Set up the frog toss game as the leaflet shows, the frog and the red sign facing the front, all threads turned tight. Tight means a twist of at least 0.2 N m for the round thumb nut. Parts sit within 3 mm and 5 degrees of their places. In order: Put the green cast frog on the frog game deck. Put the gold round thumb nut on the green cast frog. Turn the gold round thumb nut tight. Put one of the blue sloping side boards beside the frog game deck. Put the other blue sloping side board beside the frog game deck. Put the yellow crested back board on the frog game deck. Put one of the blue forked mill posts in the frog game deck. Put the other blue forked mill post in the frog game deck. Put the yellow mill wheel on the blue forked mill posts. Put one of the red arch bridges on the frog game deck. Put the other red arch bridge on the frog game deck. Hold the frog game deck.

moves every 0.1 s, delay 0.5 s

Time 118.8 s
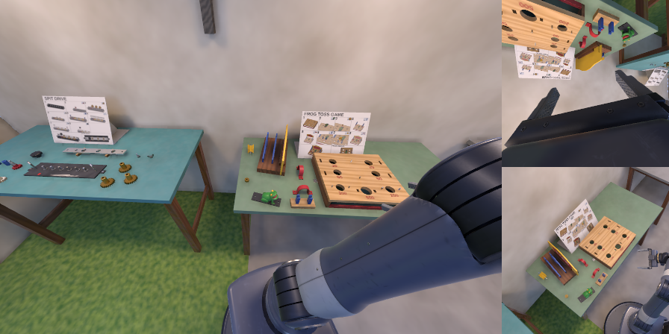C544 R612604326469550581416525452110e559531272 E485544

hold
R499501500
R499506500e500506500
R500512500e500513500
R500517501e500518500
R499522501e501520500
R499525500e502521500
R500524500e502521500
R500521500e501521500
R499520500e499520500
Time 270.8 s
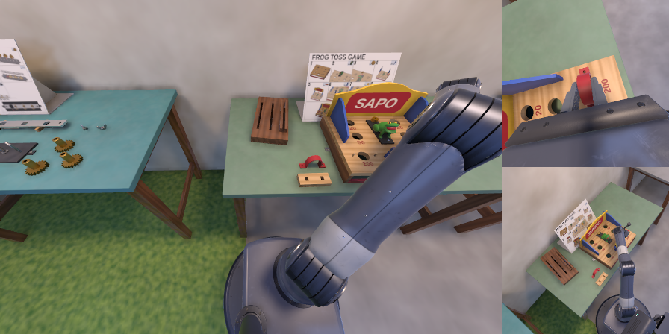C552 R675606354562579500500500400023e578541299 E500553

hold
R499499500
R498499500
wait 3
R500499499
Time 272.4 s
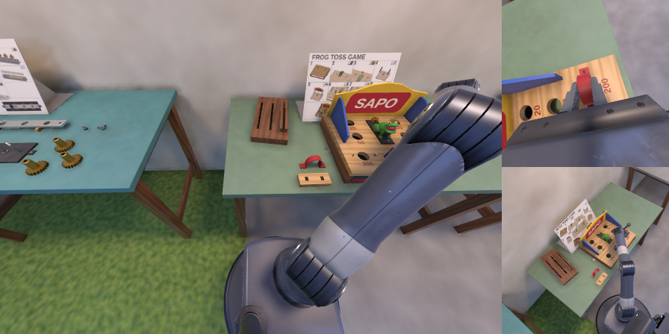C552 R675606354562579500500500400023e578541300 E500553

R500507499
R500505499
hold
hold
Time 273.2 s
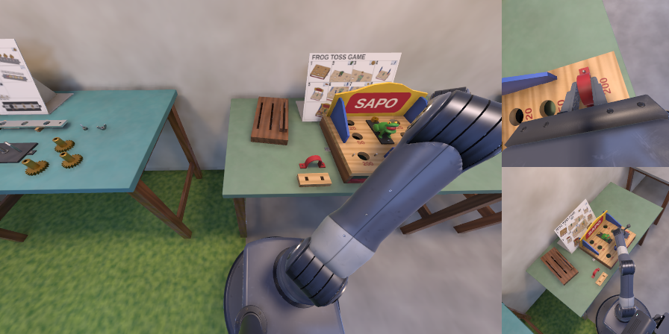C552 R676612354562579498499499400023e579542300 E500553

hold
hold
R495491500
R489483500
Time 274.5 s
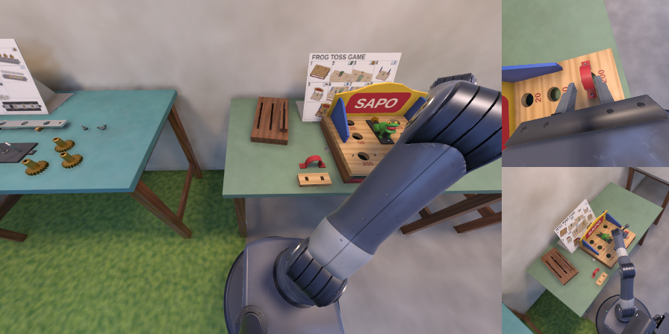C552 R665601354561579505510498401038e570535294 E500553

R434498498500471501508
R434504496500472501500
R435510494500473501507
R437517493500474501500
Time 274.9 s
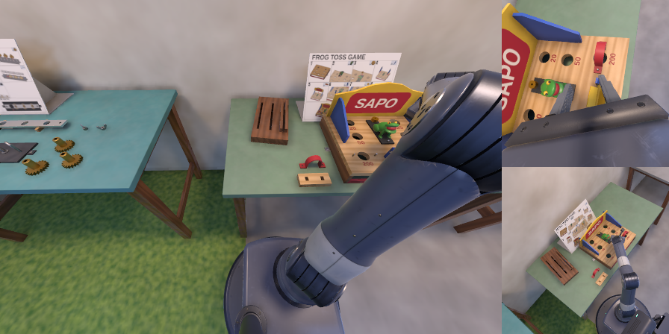C552 R641594357553579531552499415060e554526279 E500553

R439523492500475501507
R441528491500476501500
R443532489500477501500
R448533489501478501500
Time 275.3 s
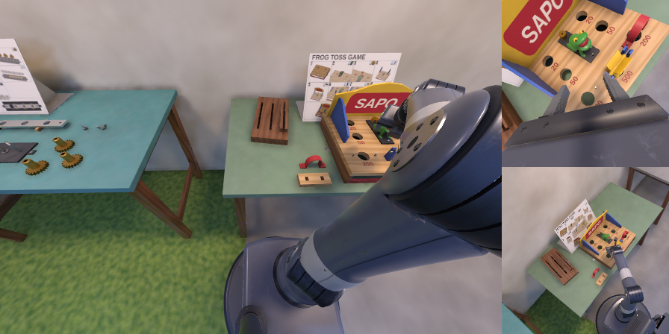C552 R612596356535579550583499444075e541523265 E500553

R453532490500480501500
R464527492500485501500
R475521495500490500500
R485513497500494500500
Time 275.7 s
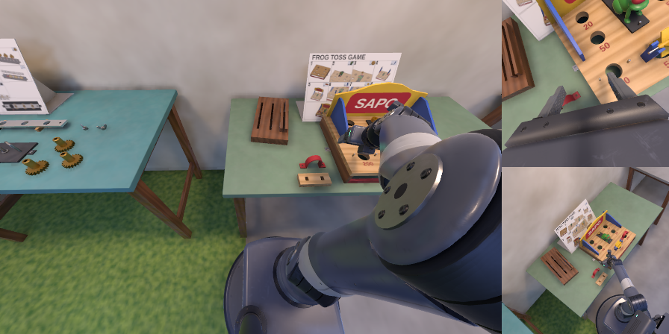C552 R586607352515579559597499477082e534523256 E500553

R492507499500497501500
R497503500
hold
hold
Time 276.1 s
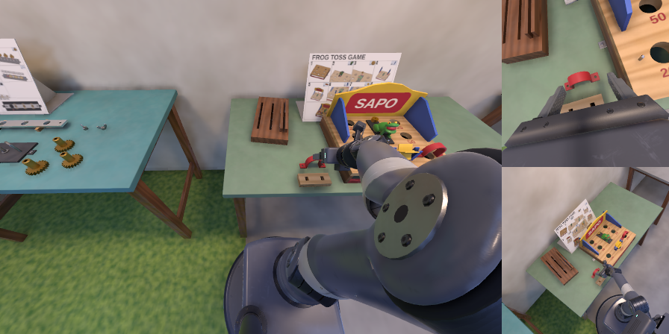C552 R570619349501579562600499500082e534523255 E500553

hold
hold
R501501500
hold
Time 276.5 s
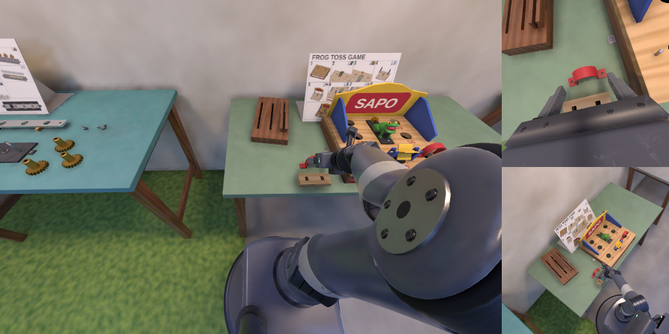C552 R568621349499579562600500502082e535523255 E500553

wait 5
R499505506499500500500
R498511512
R498518515499499499500
R499522516
R499521514500500500500
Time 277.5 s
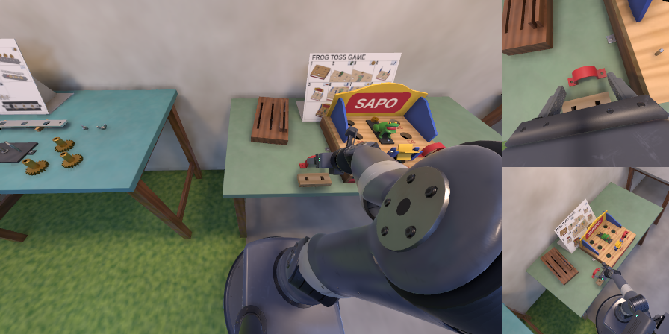C552 R568621349499579562600500502082e535523256 E500553

R500517511
R500511507
R500506504
hold
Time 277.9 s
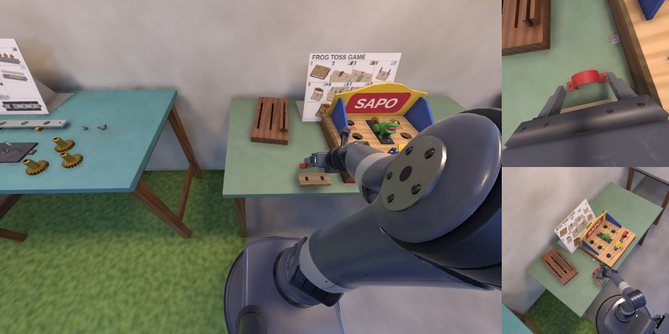C552 R567629355499580561600499503082e540523266 E500553

hold
hold
R500500500500500500460
R500500500500500500460
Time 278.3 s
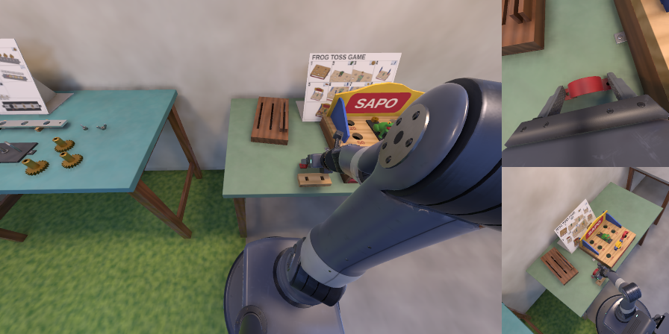C552 R567634358499580561600499503082e544524273 E500553

R500500500500500500460
R500500500500500500460
R500500500500500500460
R500500500500500500490
R500500500500500500490
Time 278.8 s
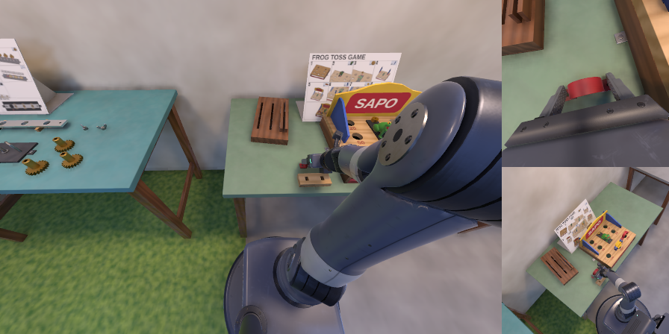C552 R567634359499579561600499503069e544524273 E500553

R500500500500500500490
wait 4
R501490499
R504479499
R511466498
R519457498500501500500
R526453497
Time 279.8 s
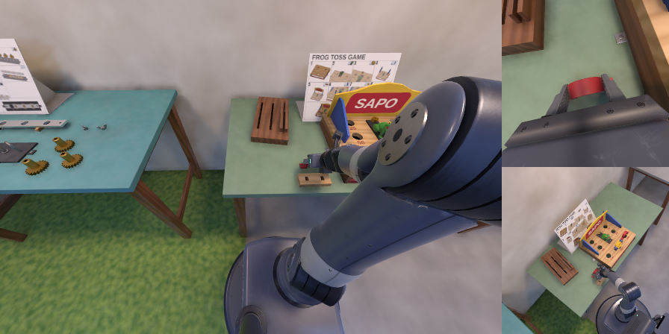C552 R567634359499579561600499503061e544524274 E500553

R533456498500501500500
R543468499501501500500
R552480500501501500500
R557495499
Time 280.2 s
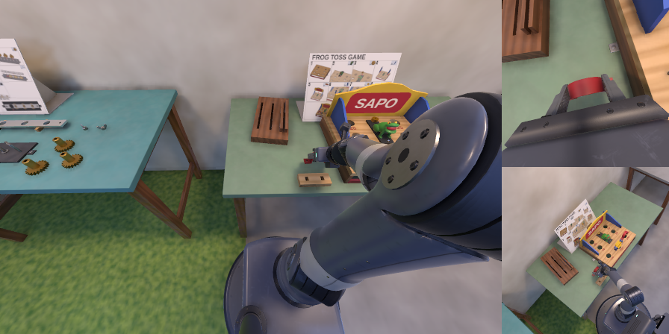C552 R571621358499579561600500502061e539523264 E500553

R556506498500501500500
R546511499
R533510499
R520508499
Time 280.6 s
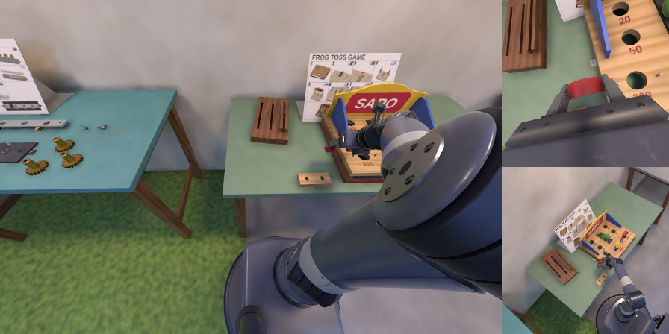C552 R589606357499579561600500501061e540523264 E500553

R510505500
R504502500
hold
hold
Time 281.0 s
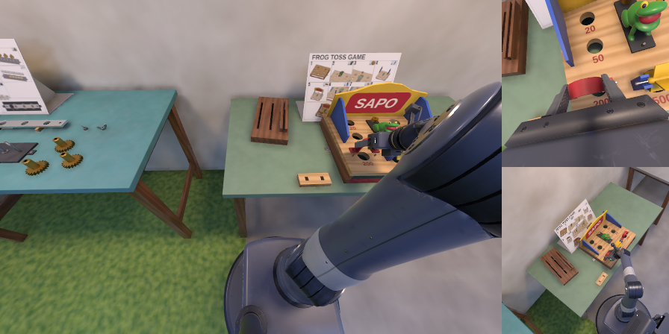C552 R609609356499579561600501501061e551525273 E500553

hold
hold
R499500500
hold
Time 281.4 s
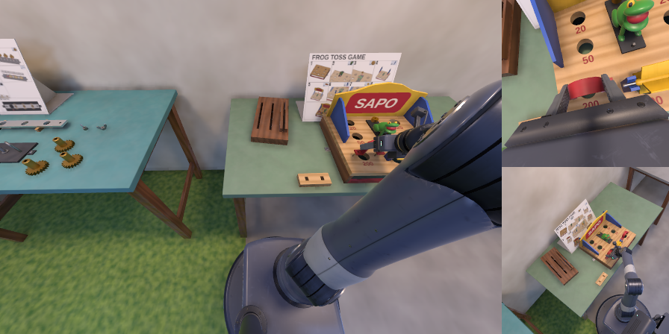C552 R612611356500579561600500500061e554525274 E500553

R499499499
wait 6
R498503503500501499500
R496505505
R497506503
R500506501
R500507500
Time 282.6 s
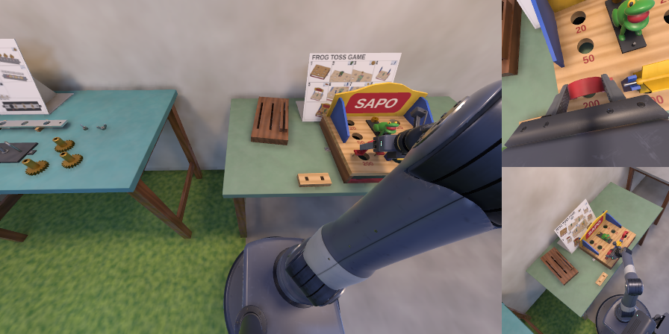C552 R612611355500579561600500500061e553525274 E500553

R500509499
R500509500
R500506500
hold
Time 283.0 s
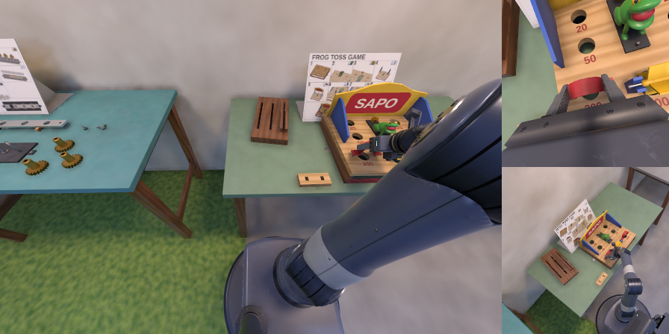C552 R611613357501579561600499499061e554525275 E500553

hold
R500502500499500500515
hold
hold
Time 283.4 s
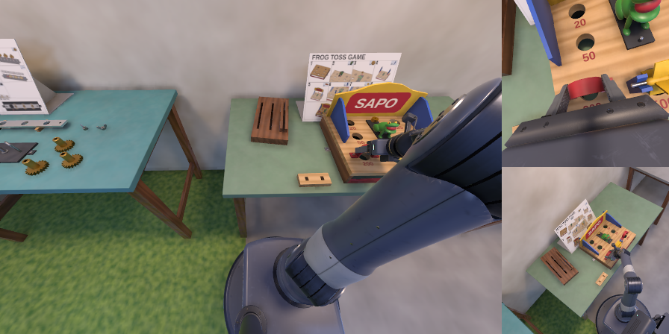C552 R611617357501579561600499499061e555526276 E500553

hold
hold
hold
hold
hold
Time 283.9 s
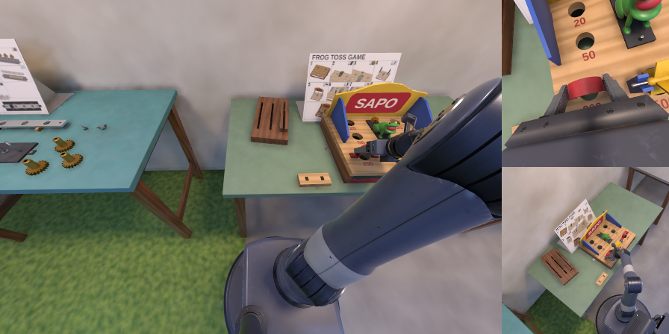C552 R611617357501580561600500499074e555526276 E500553

R500491494
R500482487
R500472482
R501468478
R507468474500502500500
R515472471500504500503
R529478466500509500500
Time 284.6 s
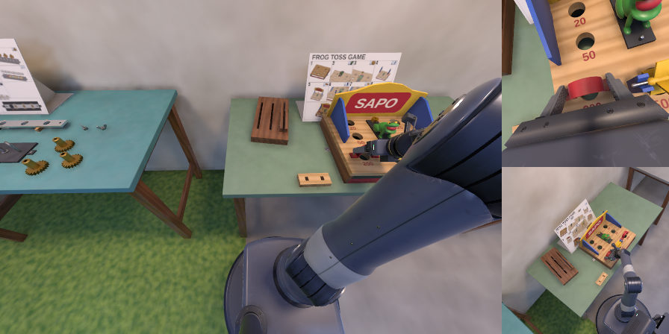C552 R611615355501579561600500499076e553525274 E500553

R542484461500513500507
R550491457500516500500
R553497457500517500506
R555500458500518500500
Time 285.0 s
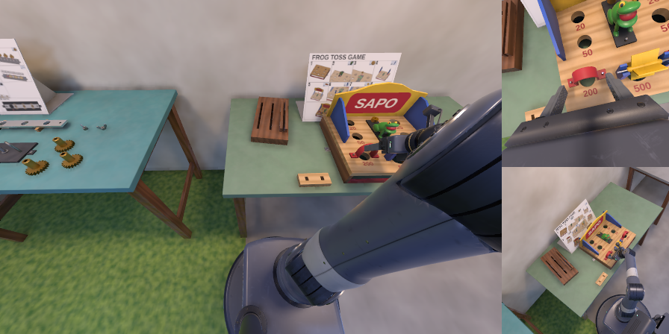C552 R613601345502579561600499497076e545523267 E500553

R554502459500518500500
R547503464499516499500
R538503471499513499500
R526502480500508500500
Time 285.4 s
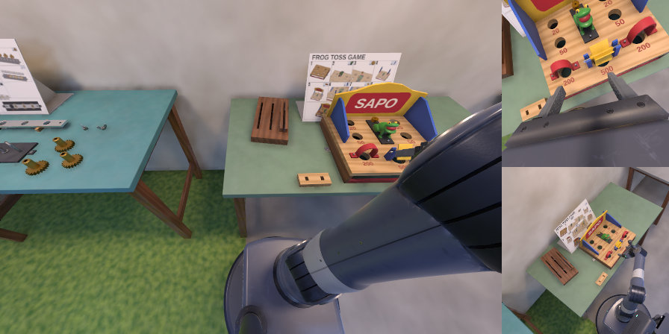C552 R631595327514579560597500477088e548524266 E500553

R516501487500504500500
R508501494
hold
hold
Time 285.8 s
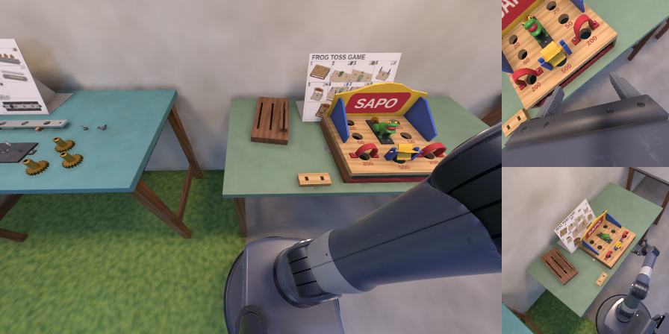C552 R652596310528579554589500454090e557525265 E500553

hold
hold
hold
hold
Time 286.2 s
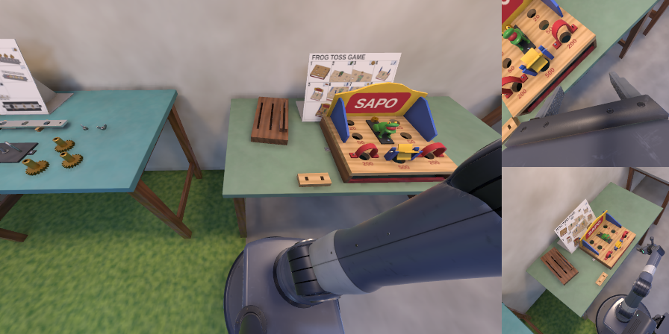C552 R658596305531579553586500450090e560526265 E500553

hold
hold
hold
hold
